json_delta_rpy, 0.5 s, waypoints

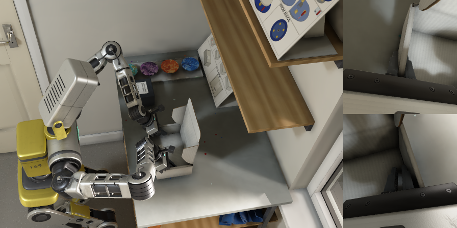R 492 -129 824, 60 -20 -77, -14 -98 15, 11. L 488 80 824, 58 -3 -81, -4 -100 1, 9. Base. Camera 197 -1030 2433, 17 59 -79, 97 -23 4

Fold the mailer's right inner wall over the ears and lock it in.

{"right": {"position": {"x": 4.4, "y": -5.8, "z": -12.9}, "rotation": {"roll": -2.8, "pitch": -3.2, "yaw": -2.9}, "grip": 0.13}, "left": {"position": {"x": 0.4, "y": 8.5, "z": -14.0}, "rotation": {"roll": 0.2, "pitch": 0.0, "yaw": 0.3}, "grip": 0.07}, "base": {"forward": -0.1, "left": 0.2, "turn_left": 0.0}}
